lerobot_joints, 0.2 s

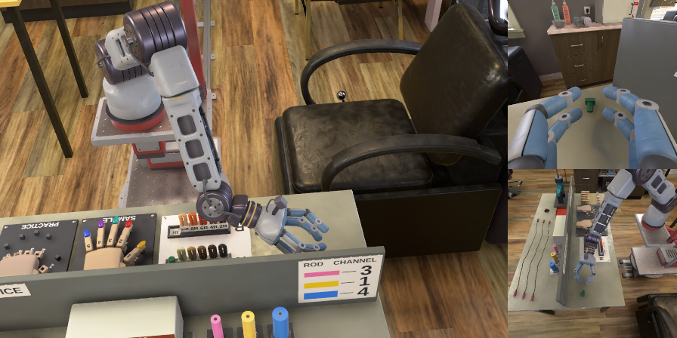R joints -26 50 105 -62 -52 115, 834 461 79, 23 89 -39, 97 -26 -1, 32, tips 18 -24 146, 18 24 147, -18 24 147, -18 -24 147. Torso joints 405. Camera 1620 322 1077, -72 1 -69, 6 100 -5
{"j1.pos": -25.8, "j2.pos": 49.6, "j3.pos": 105.0, "j4.pos": -62.0, "j5.pos": -52.3, "j6.pos": 114.9, "grip.pos": 25, "thumb_x.pos": 18.4, "thumb_y.pos": -23.5, "thumb_z.pos": 146.5, "index_x.pos": 18.4, "index_y.pos": 24.4, "index_z.pos": 146.6, "middle_x.pos": -18.4, "middle_y.pos": 23.7, "middle_z.pos": 146.5, "ring_x.pos": -18.4, "ring_y.pos": -24.1, "ring_z.pos": 146.5, "t1.pos": 404.7}

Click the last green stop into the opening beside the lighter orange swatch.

{"j1.pos": -28.6, "j2.pos": 51.5, "j3.pos": 102.5, "j4.pos": -58.0, "j5.pos": -51.3, "j6.pos": 114.2, "grip.pos": 25, "thumb_x.pos": 18.4, "thumb_y.pos": -23.8, "thumb_z.pos": 146.4, "index_x.pos": 18.4, "index_y.pos": 24.5, "index_z.pos": 146.5, "middle_x.pos": -18.4, "middle_y.pos": 24.0, "middle_z.pos": 146.6, "ring_x.pos": -18.4, "ring_y.pos": -23.9, "ring_z.pos": 146.5, "t1.pos": 404.7}
